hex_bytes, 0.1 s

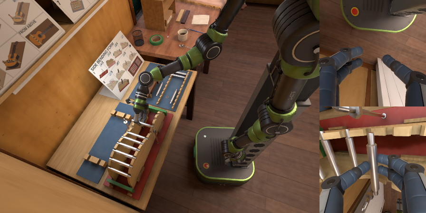R -194 863 487, -14 92 -36, 34 39 86, 9, tips 0 -12 143, 12 14 145, -12 14 146. L 336 1186 352, 0 100 0, 100 0 -9, 34, tips 0 26 146, 12 -25 147, -12 -25 147. Base. Camera 1846, -8 83 56, 99 10 0

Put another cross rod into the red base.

7FD7F5815800800800FFF8007FC811800800800800800800800800800800800800BAA800800800800800800800800800800800800
